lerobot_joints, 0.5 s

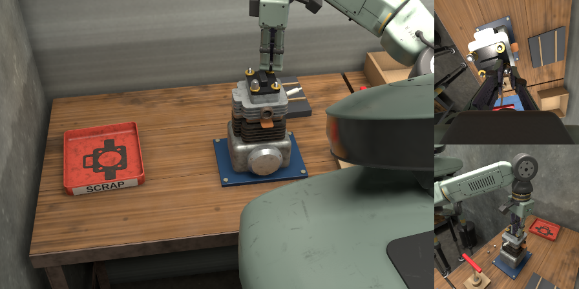R joints 51 121 -77 77 -61 107 148, 742 -52 247, 0 0 -100, 91 -42 0, 13. Torso joints 605. Base. Camera -133 288 846, 73 -19 -66, -26 -97 -2
{"j1.pos": 51.2, "j2.pos": 121.4, "j3.pos": -77.2, "j4.pos": 76.7, "j5.pos": -60.9, "j6.pos": 107.3, "j7.pos": 148.3, "grip.pos": 11, "t1.pos": 605.1, "forward.pos": 0.0, "left.pos": 0.0, "turn_left.pos": 0.0}

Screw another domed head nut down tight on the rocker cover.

{"j1.pos": 50.6, "j2.pos": 119.9, "j3.pos": -75.7, "j4.pos": 76.5, "j5.pos": -62.7, "j6.pos": 108.7, "j7.pos": 136.9, "grip.pos": 24, "t1.pos": 605.6, "forward.pos": 0.0, "left.pos": 0.0, "turn_left.pos": 0.0}
